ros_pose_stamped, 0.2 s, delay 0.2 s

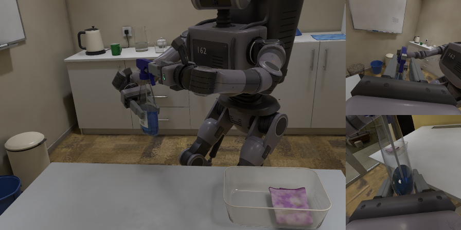R 568 164 140, 5 95 -32, 100 -5 1, 50. L 570 249 308, -3 -100 0, -100 3 -1, 34. Camera 1066 1029 532, -52 -76 -38, -81 59 -7
right_pose: {position: {x: 0.5683, y: 0.1637, z: 0.1402}, orientation: {x: -0.588, y: -0.560, z: -0.426, w: 0.399}}
right_gripper: {position: 0.0503}
left_pose: {position: {x: 0.5701, y: 0.2490, z: 0.3081}, orientation: {x: 0.489, y: -0.510, z: 0.496, w: 0.505}}
left_gripper: {position: 0.0338}

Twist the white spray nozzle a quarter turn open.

right_pose: {position: {x: 0.5682, y: 0.1635, z: 0.1412}, orientation: {x: -0.587, y: -0.560, z: -0.427, w: 0.400}}
right_gripper: {position: 0.0446}
left_pose: {position: {x: 0.5671, y: 0.2269, z: 0.3070}, orientation: {x: 0.488, y: -0.510, z: 0.497, w: 0.505}}
left_gripper: {position: 0.0258}
